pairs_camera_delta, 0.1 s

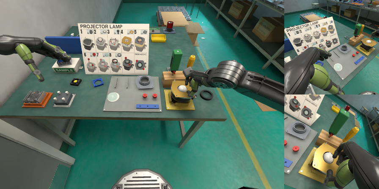R 205 -23 566, -14 60 79, 6 -79 61, 21, tips 16 22 107, 17 72 108, 6 44 74, -10 41 64, -22 40 58. L -298 -94 420, 54 68 50, -35 72 -60, 96, tips 15 12 123, 21 -106 124, 4 -106 125, -13 -107 122, -28 -104 102. Base. Head -1 51. Camera 554, 0 -63 -78

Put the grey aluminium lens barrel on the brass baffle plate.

R: position x=-1 y=-3 z=-2 grip=+9 thumb thumb_x=-1 thumb_y=-10 thumb_z=+5 index index_x=-1 index_y=+11 index_z=+7 middle middle_x=+0 middle_y=+0 middle_z=-1 ring ring_x=+0 ring_y=-1 ring_z=+1 little little_x=+1 little_y=-1 little_z=+1 | L: position x=+0 y=+0 z=+0 | base forward=+0 left=+0 turn_left=+0.0
